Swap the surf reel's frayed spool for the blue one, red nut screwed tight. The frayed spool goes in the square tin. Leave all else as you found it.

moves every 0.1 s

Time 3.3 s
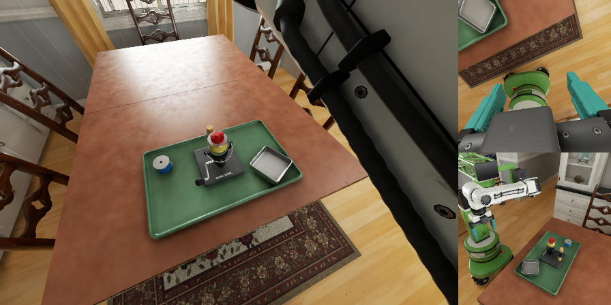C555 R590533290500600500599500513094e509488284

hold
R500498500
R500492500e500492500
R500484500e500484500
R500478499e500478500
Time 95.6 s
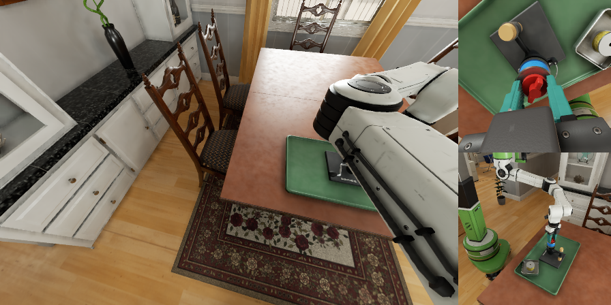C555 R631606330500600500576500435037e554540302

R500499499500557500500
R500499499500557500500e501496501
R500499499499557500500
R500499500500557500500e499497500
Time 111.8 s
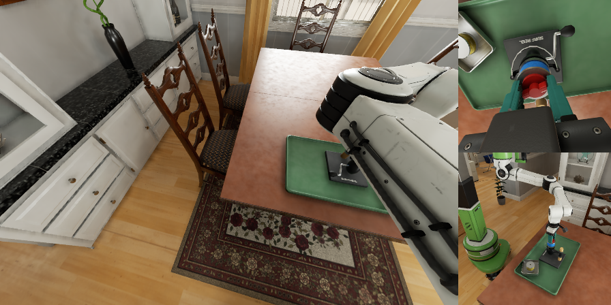C555 R631607330500600500403500526037e554536302

R500500499500515500500
R500500499500515500500
R500500499500515500500
R500500499500514500500
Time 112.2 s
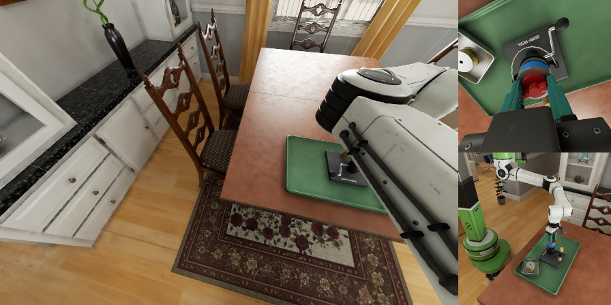C555 R631607330500600500411500545037e554536302

hold
hold
hold
R500500500500502500525
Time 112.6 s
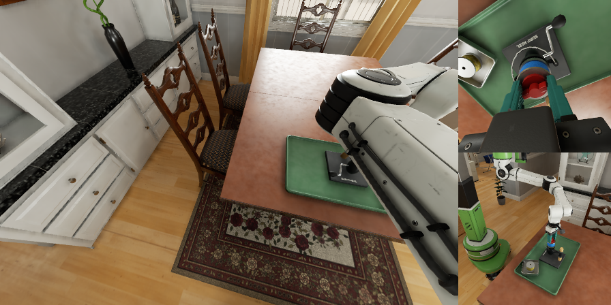C555 R631607330500600500414500551037e554536302

hold
R500500500500501500500
hold
hold
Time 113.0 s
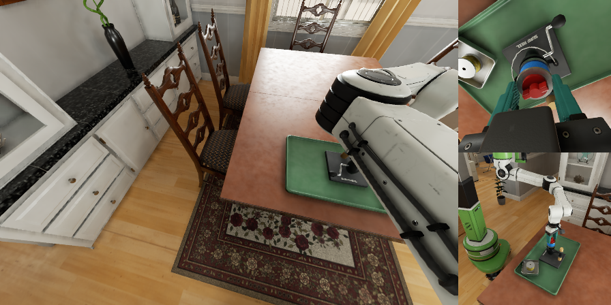C555 R631607330500600500414500551056e554536302

hold
hold
hold
R500494500
R500482500e498488501
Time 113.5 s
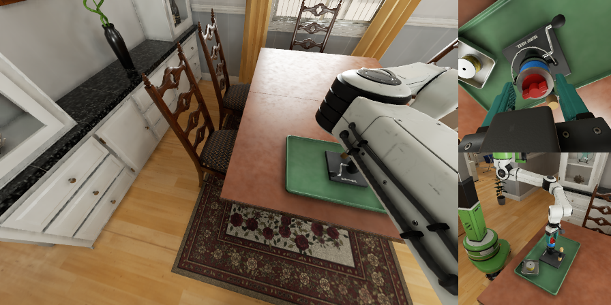C555 R631606330500600500414500552062e554536302

R500469500e498481502
R500458500e497474502
R500456499
R500463499
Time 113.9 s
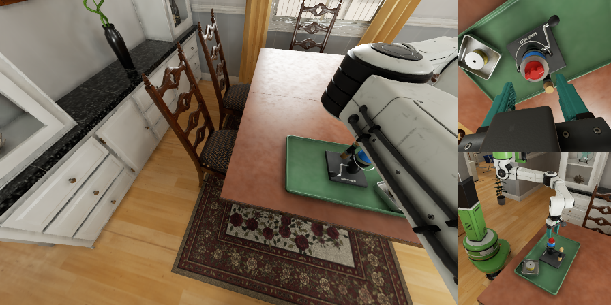C555 R631591330500600500414500552062e553527303

R500476499
R500489500
R500496500
hold
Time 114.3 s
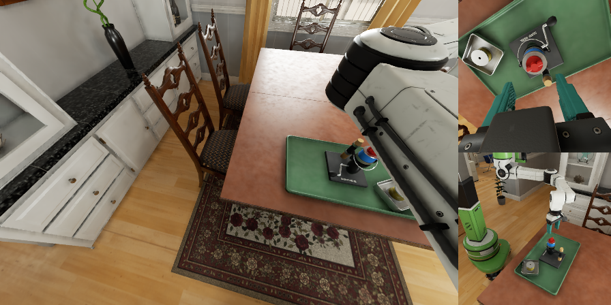C555 R631584330500600500414500552062e553524303

hold
hold
hold
hold
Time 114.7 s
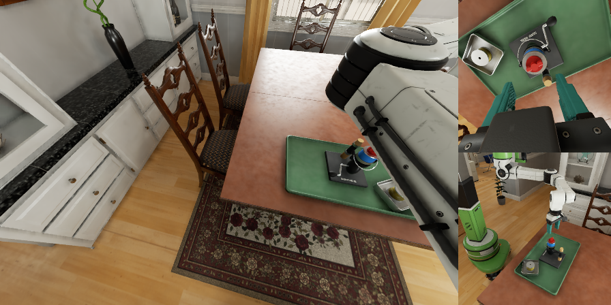C555 R631584330500600500414500552062e553524303

hold
hold
hold
hold
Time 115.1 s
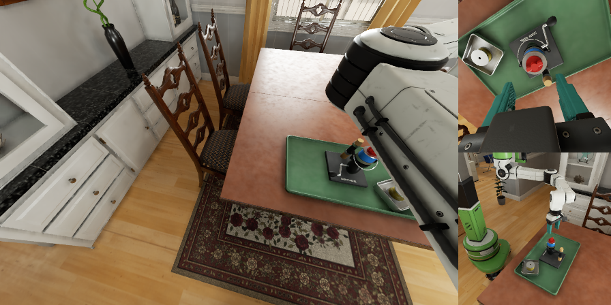C555 R631584330500600500414500552062e553524303

done
